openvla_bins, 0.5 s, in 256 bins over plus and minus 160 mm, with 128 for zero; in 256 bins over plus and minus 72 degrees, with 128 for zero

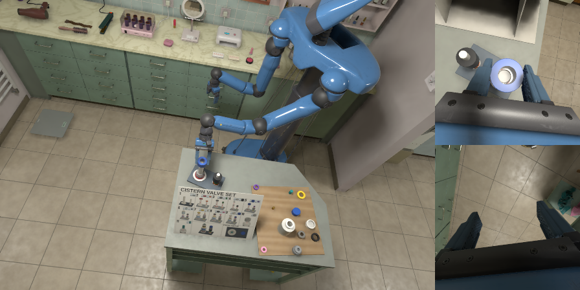R -40 -349 1974, -15 54 83, 49 76 -41, 94. L -80 88 1435, -13 94 31, -99 -11 -10, 51. Base. Camera 2287, 15 -54 -83

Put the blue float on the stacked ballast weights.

128 128 128 128 128 128 255 127 134 138 128 128 128 128 128 128 128
